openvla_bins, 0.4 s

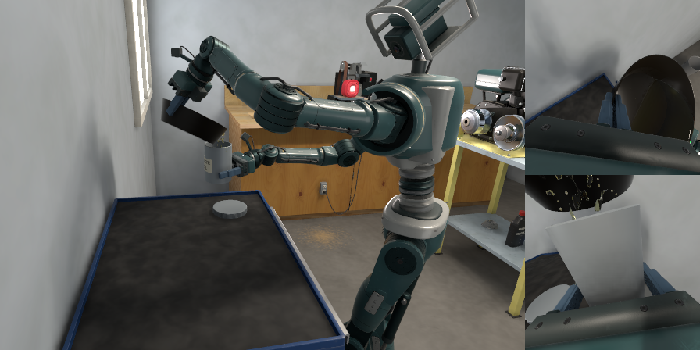R -155 -15 1244, -84 27 -47, -54 -31 78, 89. L -250 -179 1048, -62 64 46, 51 -12 85, 3. Camera 483, 3 -94 -34

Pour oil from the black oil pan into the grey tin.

128 128 128 128 128 128 172 129 126 128 126 127 130 0
